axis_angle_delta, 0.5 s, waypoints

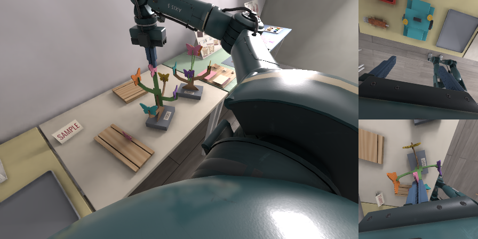R 495 -407 303, -2 -1 -100, -91 -41 2, 4. L 368 475 393, 0 0 -100, 0 -100 0, 110. Base. Head -51 47. Camera 80 -62 557, 43 -53 -73, -77 -63 0

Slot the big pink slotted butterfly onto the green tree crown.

right position: -0.1 -0.1 -1.2; gripper: 0.0
base: 0.0 0.0 0.0
head: 0.1 0.0
